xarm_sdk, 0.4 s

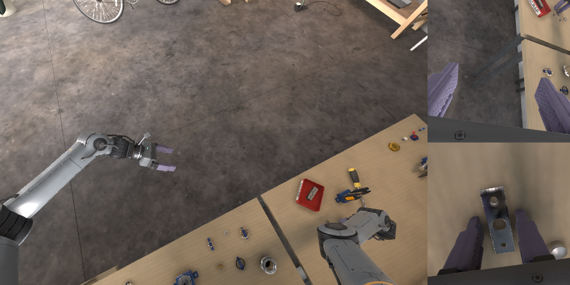R 162 -656 12, 0 0 -100, -92 -40 0, 41. L 462 171 260, -4 -80 -59, -89 -24 38, 94. Base. Camera 219 -2 972, 40 -2 -92, -4 -100 0
right.set_servo_cartesian([161.5, -656.4, 12.0, -180.0, 0.0, -66.6])
right.set_gripper_position(366)
left.set_servo_cartesian([462.0, 170.7, 260.4, 147.5, -45.2, -50.6])
left.set_gripper_position(850)
base.move(0.0, 0.0, 0.0)

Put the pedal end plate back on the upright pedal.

right.set_servo_cartesian([161.6, -656.4, 11.0, -180.1, 0.0, -66.7])
right.set_gripper_position(5)
left.set_servo_cartesian([462.0, 170.5, 260.4, 147.5, -45.2, -50.6])
